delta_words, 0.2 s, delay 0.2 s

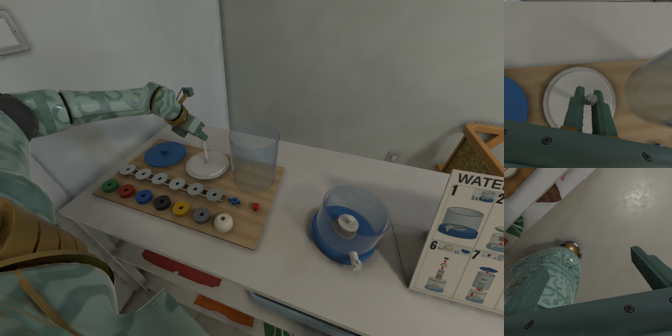R 437 599 -140, 0 100 0, 72 0 -69, 110. L -175 405 613, 34 83 44, 79 0 -61, 11. Base. Head 36 42. Camera 1336, 0 67 74, 100 0 0

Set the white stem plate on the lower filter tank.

R right 0 L up 86 cw 3 close 11 B500500500 E500500
